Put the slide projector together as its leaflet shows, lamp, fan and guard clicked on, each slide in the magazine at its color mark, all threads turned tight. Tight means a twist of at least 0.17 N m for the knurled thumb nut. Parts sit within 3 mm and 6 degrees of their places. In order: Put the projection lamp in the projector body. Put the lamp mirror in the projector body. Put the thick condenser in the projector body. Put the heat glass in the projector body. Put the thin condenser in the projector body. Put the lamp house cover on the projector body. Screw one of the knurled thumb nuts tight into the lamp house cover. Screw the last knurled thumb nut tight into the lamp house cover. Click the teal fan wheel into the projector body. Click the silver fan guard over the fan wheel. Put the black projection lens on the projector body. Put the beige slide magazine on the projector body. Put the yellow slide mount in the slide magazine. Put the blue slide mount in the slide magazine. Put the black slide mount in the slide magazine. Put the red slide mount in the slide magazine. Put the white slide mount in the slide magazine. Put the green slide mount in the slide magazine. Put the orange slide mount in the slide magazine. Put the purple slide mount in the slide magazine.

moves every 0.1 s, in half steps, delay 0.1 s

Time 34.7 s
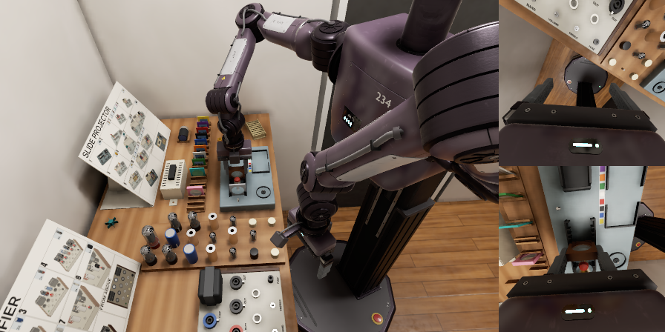C546 R483692431500600500600500505053e502590494 L530666340501600500453500588110e549533305

R502508499
R502508499
R503508500
R503504500
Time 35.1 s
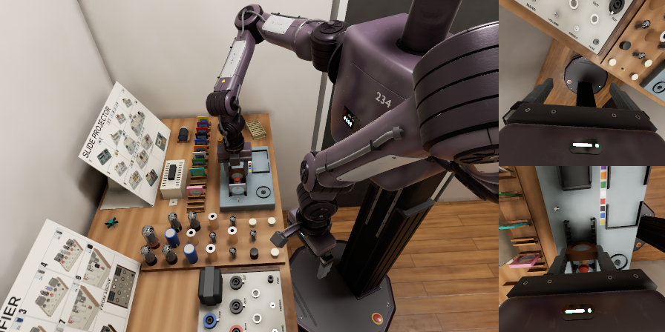C546 R483694431500600500600500505053e502590494 L530666340501600500453500588110e549533305

hold
R503498500
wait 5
R503498497500500500510
hold
hold
hold
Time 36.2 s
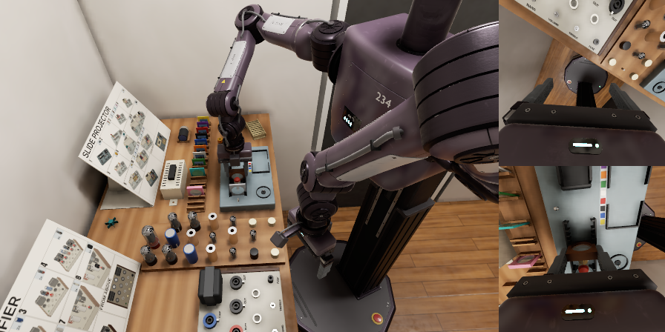C546 R483694431500600500600500505054e502590494 L530666340501600500453500588110e549533305

hold
hold
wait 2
R503486500
R503470500
